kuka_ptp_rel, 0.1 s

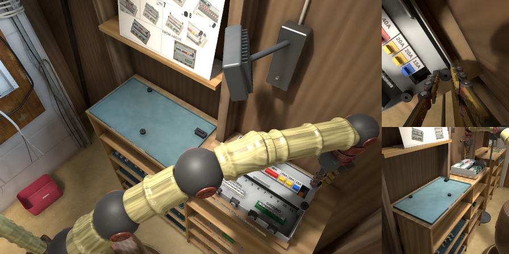R joints 40 45 6 44 0 84 84, 626 -506 105, 0 0 -100, 83 -56 0, 22. Torso joints 14. Base. Camera 65 -386 919, 51 35 -79, 55 -84 -1

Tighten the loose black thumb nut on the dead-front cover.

PTP_REL {A1 -0.02, A2 -0.12, A3 0.07, A4 0.14, A5 -0.01, A6 -0.14, A7 0.26}
GRIP(16.9)
